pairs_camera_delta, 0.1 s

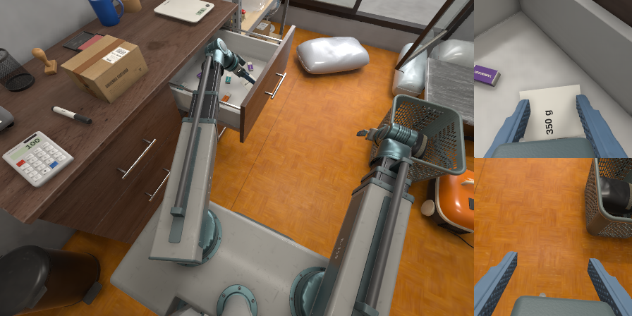R 510 -75 765, 34 -9 94, 88 37 -29, 80. L 60 -366 928, 57 9 82, 49 76 -43, 52. Camera 667, 0 -50 -87

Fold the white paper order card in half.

R: position x=+0 y=+0 z=+0 rotation rx=+0.1 ry=+0.0 rz=+0.0 | L: position x=-8 y=+5 z=+5 rotation rx=-1.1 ry=-2.6 rz=-0.3 grip=+5
